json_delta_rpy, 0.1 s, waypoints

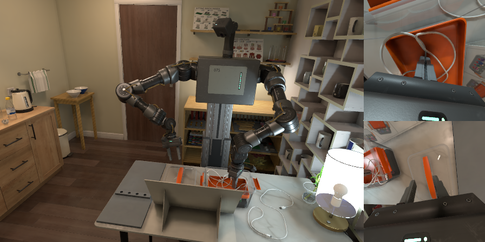R 300 -280 173, 26 24 -93, -6 -96 -27, 44. L 397 68 79, 0 0 -100, 87 -50 0, 3. Base. Camera 1417 -173 838, -93 -6 -36, -8 100 3

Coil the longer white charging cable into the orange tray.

{"right": {"position": {"x": -0.3, "y": 0.5, "z": -0.1}, "rotation": {"roll": 0.0, "pitch": 0.2, "yaw": -0.2}}, "left": {"position": {"x": 0.0, "y": 0.1, "z": 0.9}, "grip": 0.00}, "base": {"forward": -0.1, "left": 0.0, "turn_left": 0.0}}
